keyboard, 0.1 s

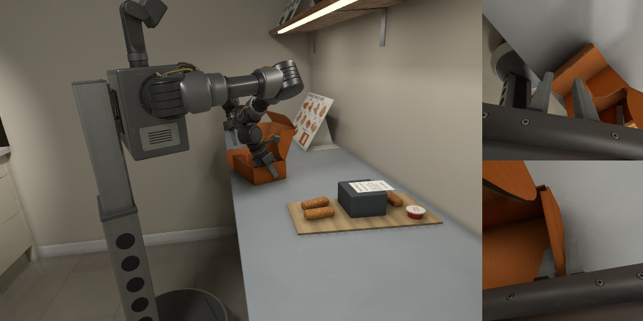R 102 459 1171, 43 89 18, 39 0 -92, 8. L -46 396 1489, 12 94 -33, 83 -28 -49, 28. Base. Camera 490, -2 31 95, 100 8 0

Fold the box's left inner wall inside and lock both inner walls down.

R> x8 L> a2 f3 w8 i1 e6 l2
